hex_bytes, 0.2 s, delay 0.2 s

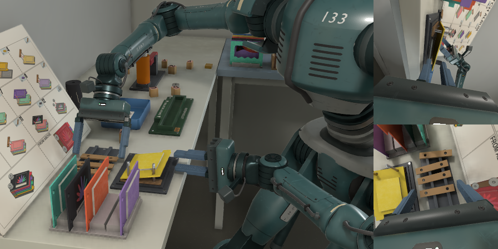R -197 485 905, -10 82 -56, -99 0 17, 101. L -5 482 858, -92 10 37, -9 -99 5, 23. Base. Camera 517, 1 42 91, 100 -2 0

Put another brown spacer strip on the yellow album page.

7FA80080980080080032086584277B68E81E869C95800800800
